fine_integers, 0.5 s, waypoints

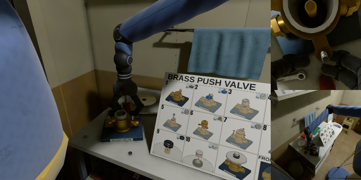R 697 34 831, -1 0 -100, -4 100 0, 21, tips 0 -22 159, 15 21 160, -15 21 160. Camera 69 -281 1276, 84 36 -42, 37 -93 -4
69677,3363,83074,550,-31313,2,2060,0,-2229,15876,1517,2081,15996,-1517,2082,16033

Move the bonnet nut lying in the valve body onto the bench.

67200,3343,83047,550,-31331,-28,2087,0,-2223,15885,1517,2093,15989,-1517,2111,16047
